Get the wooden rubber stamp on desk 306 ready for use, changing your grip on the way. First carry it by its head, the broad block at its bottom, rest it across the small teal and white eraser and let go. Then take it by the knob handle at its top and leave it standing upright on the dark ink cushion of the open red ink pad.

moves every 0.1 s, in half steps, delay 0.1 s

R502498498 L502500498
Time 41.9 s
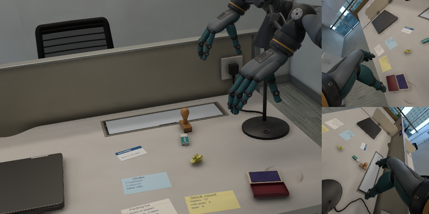C525 R539621604500600500403500477096t515488623i521606624m504606625r487607622l472604602e602605654 L548620507500600500597500524096t515512623i521394624m504394625r487393622l472396602e611592461

R500498498500504500500t500505501i500495501m500495500r500495500l500497502
R498498498500508498500
R494498496500514494500i500495501m500495500r500495500l500497502
R490498493501520492500t500505500i500495500m500495500r500495500l500496502
R486498493501526492500m500495500r500495500
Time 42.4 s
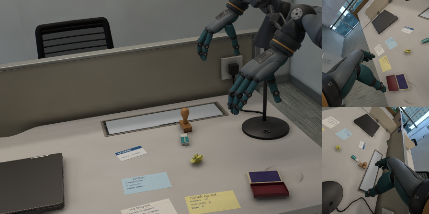C525 R538621603503600500401503484092t515493624i521600625m504601625r488601622l472601604e600605653 L548620507500600500597500524096t515512623i521394624m504394625r487393622l472396602e611592461

R482500495501530490500t500509501i500496500m500498500l500497501
R482502493501534490500t500501500i500499500m500498500l500501500 L504498498
R482502493499534490500i500501500l500499500
R482504493499534492500i500501500
R482506493498536494500l501498501e476488476
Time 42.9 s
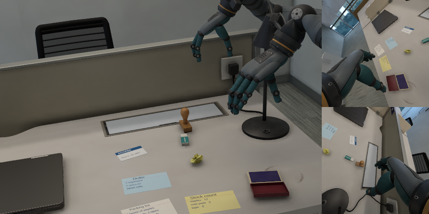C525 R533622602512599497402513515083t515498624i521596625m504597625r488597622l472598606e590605645 L548620507500600500597500524096t515512623i521394624m504394625r487393622l472396602e611592461

R482510495498536496500l501498501e481484481
R484510495496534496500e481486481
R484514495496534496500l500501500e483486481 Le500500500
R484516495498536498500l500501500e485488481
R486516493500536500500l500501500e487488481
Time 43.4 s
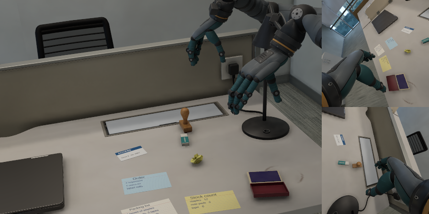C525 R528625600515598489413518546084t515497624i521596625m504596625r488597622l472597606e585601639 L548620507500600500597500524096t515512623i521394624m504394625r487393622l472396602e612592461

R486520493500536500500e485486479
R486524493502536500500l500501500e484494477
R486528493504536500500e482494473
R488536493504534500500e484494473
R486540493506534500500e482494469
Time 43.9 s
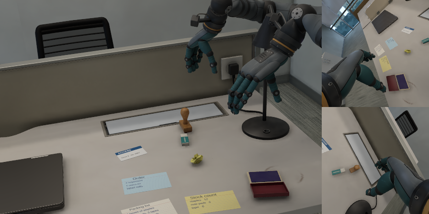C525 R523632599511598487434517573084t515497624i521596625m504596625r488597622l472597606e581598634 L548620507500600500597500524096t515512623i521394624m504394625r487393622l472396602e612591461

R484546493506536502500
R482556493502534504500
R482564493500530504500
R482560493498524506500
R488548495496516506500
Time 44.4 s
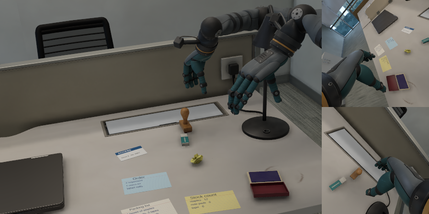C525 R518647597505599486459514590084t515497624i521596625m504596625r488597622l472598606e577601626 L548620507500600500597500524096t515512623i521394624m504394625r487393622l472396602e612592461

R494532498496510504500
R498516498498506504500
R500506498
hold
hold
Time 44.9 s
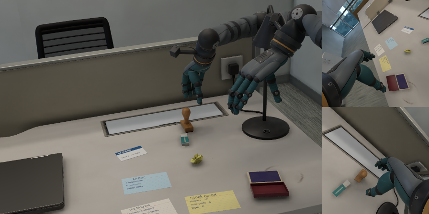C525 R515654596500599484465516592084t515497624i521596625m504596625r488597622l472598606e576605624 L548620507500600500597500524096t515512623i521394624m504394625r487393622l472396602e612592461

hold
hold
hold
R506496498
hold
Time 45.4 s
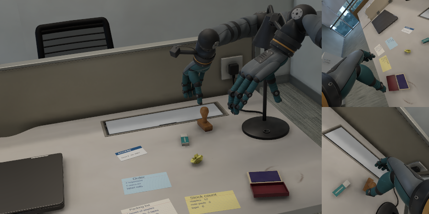C525 R516654596501599484465516592084t515497624i521596625m504596625r488597622l472598606e576605624 L548620507500600500597500524096t515512623i521394624m504394625r487393622l472396602e612592461

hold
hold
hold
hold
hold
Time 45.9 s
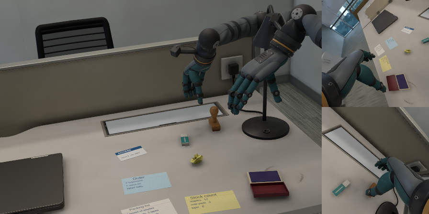C525 R516654596501599484465516592084t515497624i521596625m504596625r488597622l472598606e576605625 L548620507500600500597500524096t515512623i521394624m504394625r487393622l472396602e612592461

R515514493502504498500t500501500i500499500m500499500r500499500l500501499
R527532486506508496500l500499501
R541546481508514495500
R551552482510518495500l500497501e493518481
R551548490510518495500l500499500e495510486
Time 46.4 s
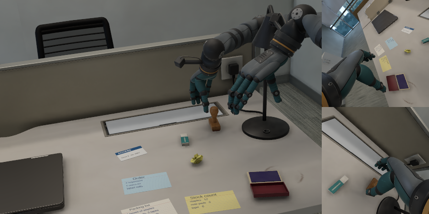C525 R522662593502599488473512595082t515498624i521595625m504596625r488596622l472597606e576608623 L548620507500600500597500524096t515512623i521394624m504394625r487393622l472396602e612592461

R542540497511516493500e495506484
R532540500509516493500e492504477
R522542502506514494500l500501500e492504477
R510534501504510496500e493504479
R504524500502506496500e493504479
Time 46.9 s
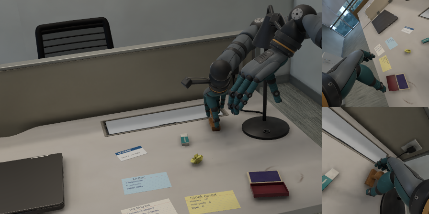C525 R531674593506600496488505599082t515498624i521595625m504596625r488596622l472597606e575610619 L548620507500600500597500524096t515512623i521394624m504394625r487393622l472396602e612592461

R502512500
hold
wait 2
Rt500506500i500495500m500494500r500495500l500499501
Rt500512500i500489500m500489500r500489500l500494503
Rt500512500i500488500m500488500r500488500l500492503
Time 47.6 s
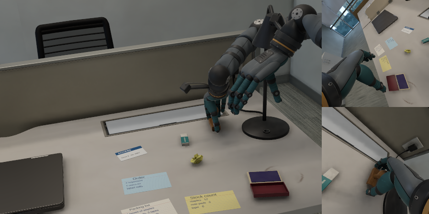C525 R531676593508600496489505599080t515500624i521594625m504594625r488595622l472597606e574610617 L548620507500600500597500524096t515512623i521394624m504394625r487393622l472396602e612591461

Rt500510500i500489500m500489500r500489500l500489502
Rt500504500i500499500m500499500r500495500l500492501
Rt500508500i500498500m500500499l500495500
Rt500512500i500497500
Rm500497500
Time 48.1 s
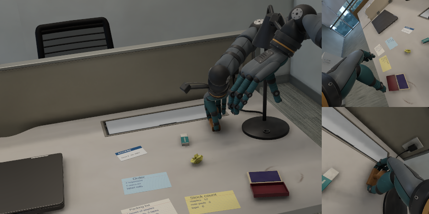C525 R531676593508600496489505599059t515510624i521584626m504585625r488581622l472583609e574610617 L548620507500600500597500524096t515512623i521394624m504394625r487393622l472396602e612591461

R502490500t501511499i500493500m500495500r500498500l500498500
R502476500m500494500
R498460500500494500500r500498500e496468498
R492446499500486500500t500510499e498456502
R486446499500476500500
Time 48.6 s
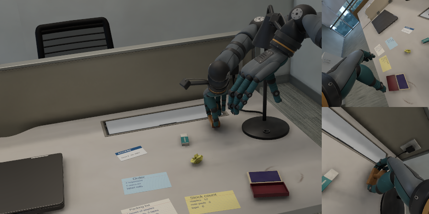C525 R531672593508600496488505599058t516511625i521584626m504584625r488579622l472581609e574607618 L548620507500600500597500524096t515512623i521394624m504394625r487393622l472396602e612592461

R482458499502470500500
R480472499502466500500
R478484500500464500500 L502500500
R478492498500464500500
R478496496500464502500
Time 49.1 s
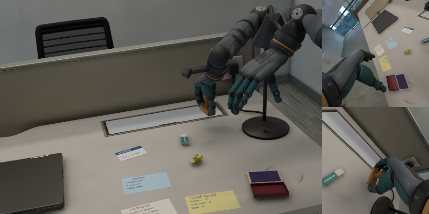C525 R525662593509600499460504592058t515511625i521584626m504584625r488579622l472581609e575600620 L548620507500600500597500524096t515512623i521394624m504394625r487393622l472396602e612592461

R478498496500464502500
R478500494500464500500
R481500489500464500500
R481498485500464500500
R481498483500466500500
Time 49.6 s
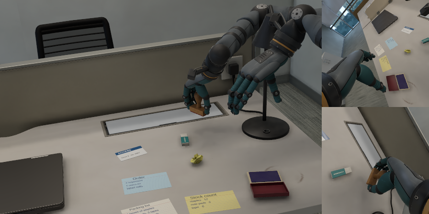C525 R519662592509600503431504573058t515511624i521584626m504584625r488579622l472581609e576599623 L548620507500600500597500524096t515512623i521394624m504394625r487393622l472396602e612592461

R481498481500466502500
R484500477498464502500
R486500475498464500500
R486498471500464500500
R484498467500464500500
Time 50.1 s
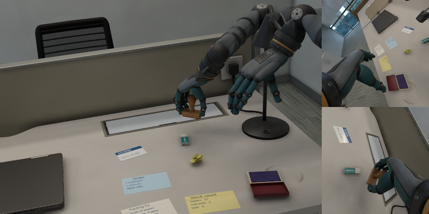C525 R513662586507600505411505545058t515511624i521584626m504584625r488579622l472581609e576599623 L548620507500600500597500524096t515512623i521394624m504394625r487393622l472396602e612592461

R484500465500464500500
R486504465500466502500
R488510467500466502500
R488518469500466500500
R490524473500472500500
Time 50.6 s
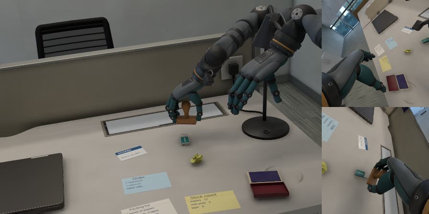C525 R508663577505600508401504513058t515511624i521584626m504584625r488579622l472581609e575600621 L548620507500600500597500524096t515512623i521394624m504394625r487393622l472396602e612592461

R493526481498482500500
R499524492500490500500
R502520496
R502512498
R502506498498500502500
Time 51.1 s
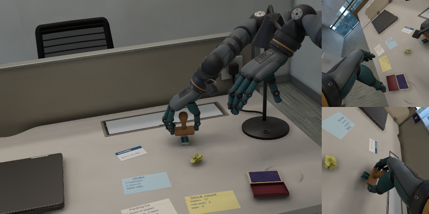C525 R506670573505600509400505497058t515511624i521584626m504584625r488579622l472581609e574604618 L548620507500600500597500524096t515512623i521394624m504394625r487393622l472396602e612592461

hold
R504498500500500500500
hold
R502498500
hold
R502502500
R502506500
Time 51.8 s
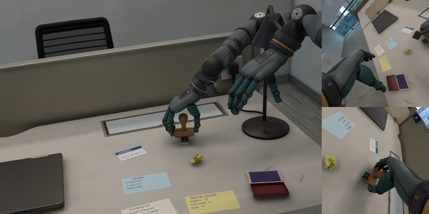C525 R506671572504600508400504497058t515511624i521584626m504584625r488579622l472581609e574605618 L548620507500600500597500524096t515512623i521394624m504394625r487393622l472396602e612592461

R502508500
R502508500
R502506500
R504506500
R504504500
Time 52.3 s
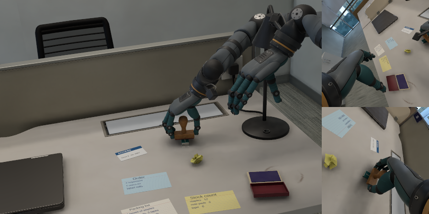C525 R506673572504600508400505497058t515511624i521584626m504584625r488579622l472581609e574606618 L548620507500600500597500524096t515512623i521394624m504394625r487393622l472396602e612592461

hold
hold
Rt500505500i500497500m500498500 L498504498502504504500t500495501i500505501m500506500r500506500l500504502
R502500500t500501500i500500501m500499500 L494512496506508506500t500489501i500511501m500511500r500511500l500508504
Rt500499500i500501500m500501500r500501500l500501500 L490520495507514509500t500489501i500512501m500512500r500512500l500508504
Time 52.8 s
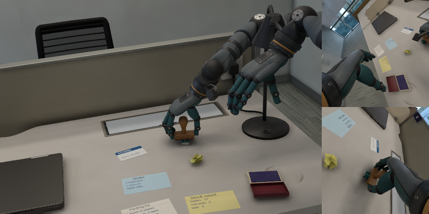C525 R506673572504600508400504497058t515511625i521584626m504584625r488579622l472581609e574606618 L548621507498600501598501522096t515509624i521398625m504397625r487397622l472398604e612592461

R504498500t500499500i500502500m500502500r500502500l500502500 L484530497507520511500t500494500i500505500m500505500r500505500
Rt500498500i500502500m500503500r500503500l500503500 L480548499503526512500t500495500i500504500m500505500r500505500l501504502
R502494500t500497500i500503500m500503500r500504500l500503500 L476562504499530514500t500492501i500503500m500502500
R502482500t500491500i500508500m500508500r500513500l500511498 L473570516495532516500t500498500i500501500r500502500
R502468502t500489500i500509500m500509500r500515500l500513497 L470574528493530516500t500494500i500502500m500501500r500501500
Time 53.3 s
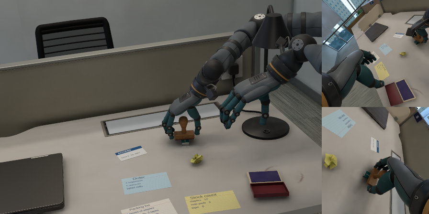C525 R506673572504600508400505497065t515508625i521588626m504588625r488583622l472585609e574606618 L541633507489599505599511499073t515496625i521409626m504407625r488408622l473406607e616602456

R502448506r500511500 L467572548495528516500t500502500i500500499
R499430512500498500500 L463562566497526514500t500502500i500500499e470534534
R496412528498496500500t500499500i500500499 L460548577499522512500i500499500e461530547
R493406546498496500500 L458534585503518512500e458526555
R490418563498494502500 L458518589505514512500
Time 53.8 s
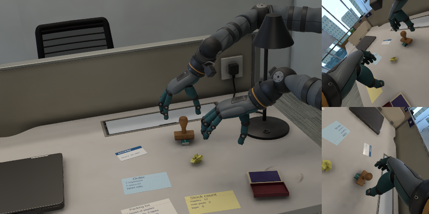C525 R505655577504600507400504495083t515497624i521596626m504596625r488596622l472597606e575598622 L530650523478597506594523474074t515497625i521408625m504408625r488408622l473407608e610612462

R485434575496490502500 L456506591503510512500
R485456573496490502500 L454498591503508510500
R488474563498492502500 L454490591505508510500
R493486546 L458488589505508510500
R496492528500498502500 L462490590505510510500e472494584
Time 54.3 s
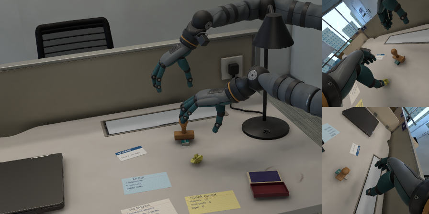C525 R500642595502600505401503488083t515497625i521596625m504596625r488596622l472597606e581594632 L517651549469594512588533466074t515497625i521409625m504408625r488408622l473407608e599616481

R499496514 L466496590505512510500e478492587
L470504584505514510500e482486587
R504498498500500500500 L479514565503512508500e491494574
L487522543504508506500e498510560
L494534526e505518544
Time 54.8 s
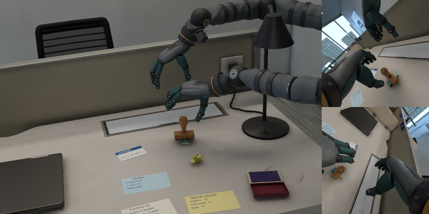C525 R500641598501600504401502487083t515497625i521596625m504596625r488596622l472597606e582595634 L508654570464591519581541457074t515497625i521409625m504408625r488408622l473407608e593614503

L499536514502502502500e504518534
L502530506e506516525
L504522500e505512516
L506512498
hold
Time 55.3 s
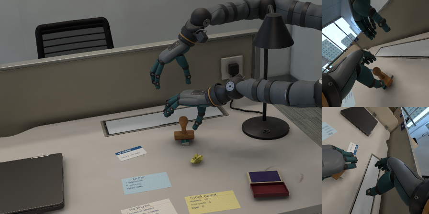C525 R500641598501600504401502487083t515497625i521596625m504596625r488596622l472597606e582594634 L506662574463591520579542456074t515497625i521409625m504408625r488408622l473407608e594619510

L506498498
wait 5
L508496497
L512496495
hold
hold
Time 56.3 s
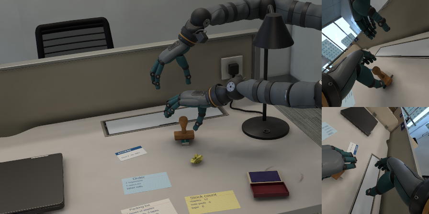C525 R500641598501600504401502487083t515497625i521596625m504596625r488596622l472597606e582595634 L507662573463591520579542456074t515497625i521409625m504408625r488408622l473407608e594619509

hold
L506500498t500497500i500505500m500504500r500505500l500504501
L506500496t500492500m500510500l500509502
Lt500491500i500505500m500505500r500505500l500507501
Lt500497500i500505500m500505500r500505500l500505500
Lt500497500i500505500m500503500r500505500
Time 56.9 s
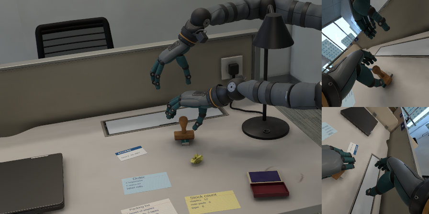C525 R500641598501600504401502487083t515497625i521596625m504596625r488596622l472597606e582595634 L507662573463591520579542456061t515491625i521413625m504416625r488413622l473415609e594619508

Li500501500m500501500
Lt500488499i500505500m500503500
Lt500497500m500504500r500504500l500503500
Lt500494500i500510500m500510500r500509500l500508500
Lt500492500i500512500m500512500r500512500l500513500
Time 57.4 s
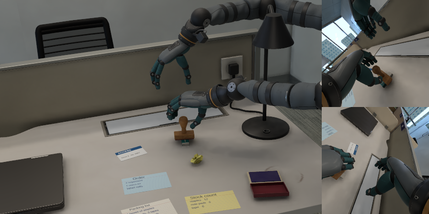C525 R500641598501600504401502487083t515497625i521596625m504596625r488596622l472597606e582595634 L507662573463591520579542456048t515483624i521420625m504419625r488418622l473417609e594619508

Lt500489500i500512500m500512500r500512500l500512500
Lt500489500i500512500m500512500r500512500l500512500
Lt500491500i500505500m500505500r500505500l500505500
Lt500499500m500502500r500505500l500504500
Lt500496498i500502499m500501499r500505500l500504500
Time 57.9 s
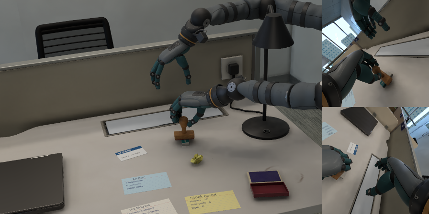C525 R500641598501600504401502487083t515497625i521596625m504596625r488596622l472597606e582595634 L507662573463591520579542456023t515473625i521435626m504435626r488436622l473434609e594619508

Lt500494498i500504499m500503499
L506486496i500504499m500502499
L508470495t500492498i500505499m500504499r500502500l500502500
L513462489
L519462481
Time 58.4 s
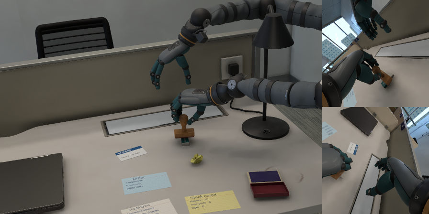C525 R500641598502600504401502487083t515497625i521596625m504596625r488596622l472597606e582595634 L507659573463591520579542456022t515472624i521436625m504435626r488441622l473439609e594618507

L533466464
L548472447500502500500
L561484432e521500405
L570494423500502500500e531506402
L574500419e541506403
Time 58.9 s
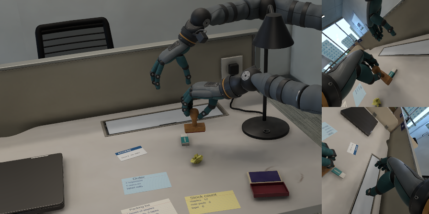C525 R500641598502600504401502487083t515497625i521596625m504596625r488596622l472597606e582595634 L517651561463591521579543456021t515472624i521436626m504435626r488442622l473440609e597617488

L574502417e551504405
L574504417500502498500e556502414
L572504419e564496416
L572502419
L572502417500504498500
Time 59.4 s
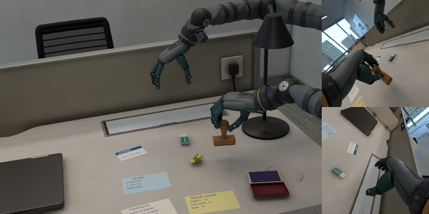C525 R500641598502600504401502487083t515497625i521596625m504596625r488596622l472597606e582595634 L536651539463590521578543455021t515472624i521436626m504435626r488442622l473440609e612618462

L572504417
L570508421
L559518436
L541528453500502500500
L526532472
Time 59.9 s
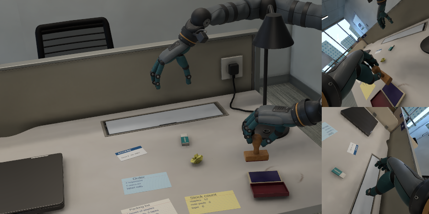C525 R500641598501600504401502487083t515497625i521596625m504596625r488596622l472597606e582595634 L554653519463590522578543454021t515472624i521436626m504435626r488442622l473440609e634615446

L513528485
L506520494
L504516498
hold
L502502500
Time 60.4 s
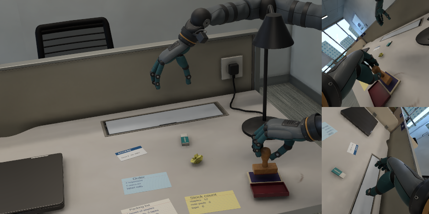C525 R500641598502600505401502487083t515497625i521596625m504596625r488596622l472597606e582595633 L558660514463590522577543453021t515472624i521436626m504435626r488442622l473440609e640617444

hold
L502500500
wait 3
Lt501493499
L500500502
hold
L500500500
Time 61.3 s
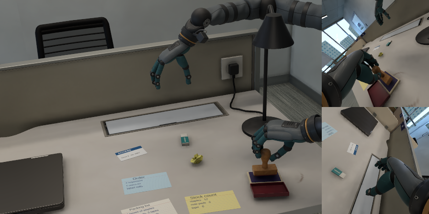C525 R500641598501600505401502487083t515497625i521596625m504596625r488596622l472597606e582595633 L557660515463590522578543453022t516472624i521436626m504435626r488442622l473440609e640617444

hold
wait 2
L504502498
L504506498
L504508498
L502508498
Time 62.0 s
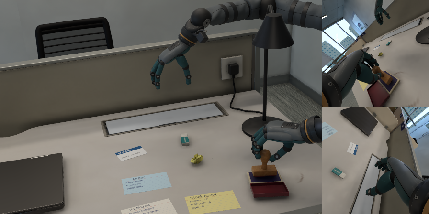C525 R500641598501600505401502487083t515497625i521596625m504596625r488596622l472597606e582595633 L557661514463590522578543453022t516472625i521436626m504435626r488442622l473440609e640618444

L502506500
L504504500
L504504500
hold
hold
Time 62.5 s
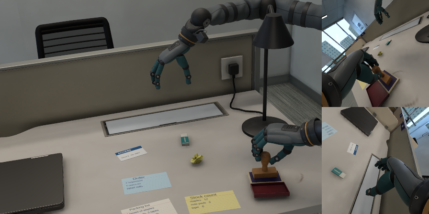C525 R500641598501600505401502487083t515497625i521596625m504596625r488596622l472597606e582595633 L558663514463590522577543453021t516472625i521436626m504435626r488442622l473440609e640619444

L502500500t500495499i499504499
Lt500498500i500502500m500501500
L502498500t500501500i500499500m500499500
Lt500501500i500499500r500498500l500498500
L502498498t500502500i500498500m500498500r500497500l500497500
L502496498t500502500i500497500m500497500r500497500l500497500
L506492498t500505500i500495500m500495500r500494500l500494500
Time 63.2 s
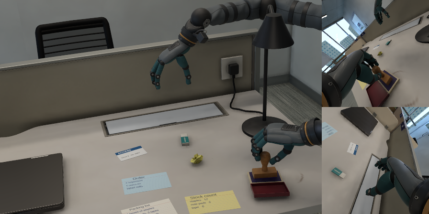C525 R500641598501600505401502487083t515497625i521596625m504596625r488596622l472597606e582595633 L557662514464591522578543453025t516474625i521434626m504434626r488440622l473438609e640618444

L508486497t500509500i500490500m500491500r500485500l499486500
L510474495t500513499i500486499m500487499r500486500l500481500
L515460493t500516499i500484499m500486499r500483500l499479500
L515444493t500513500i500487500m500486500r500487500l501487500
L512434495m500491500r500487500e507460492
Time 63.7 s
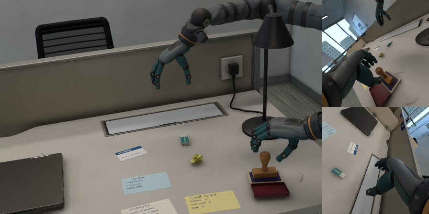C525 R500641598501600505401502487083t515497625i521596625m504596625r488596622l472597606e582595633 L559657513463590522578543453053t515487624i521418625m504419625r488423622l472416610e642615443

L510436497l501497499e502462496
L506444498e500466496
L504458498e500482498
R502498498 L502470500e498492500
L502484500e494490502
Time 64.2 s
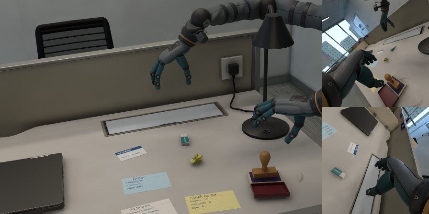C525 R500641598502600505401502487083t515497625i521596625m504596625r488596622l472597606e582595633 L561641512463590522578543453070t515496625i521411626m504410625r488410622l472409608e644606441

Le494494502
hold
L502498500
hold
hold
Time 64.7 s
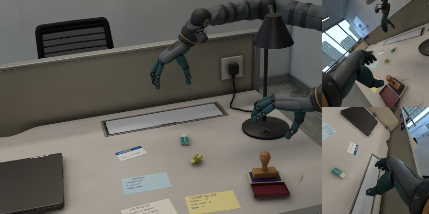C525 R500641598501600505401502487083t515497625i521596625m504596625r488596622l472597606e582595633 L561639512464590522578543453070t515496625i521411626m504410625r488410622l472408608e644605441

hold
hold
hold
hold
hold
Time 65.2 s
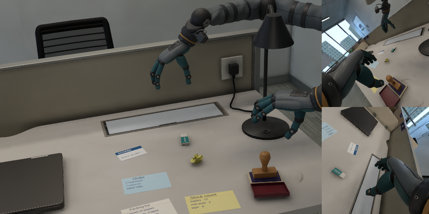C525 R500641598501600505401502487083t515497625i521596625m504596625r488596622l472597606e582595633 L561639512463590522578543453070t515496625i521411626m504410625r488410622l472408608e644605441

hold
hold
hold
hold
hold
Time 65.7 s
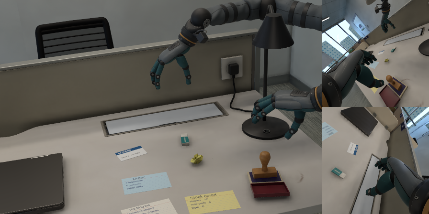C525 R500641598501600505401502487083t515497625i521596625m504596625r488596622l472597606e582595633 L561639512463590522578543453070t515496625i521411626m504410625r488410622l472408608e644605441

done
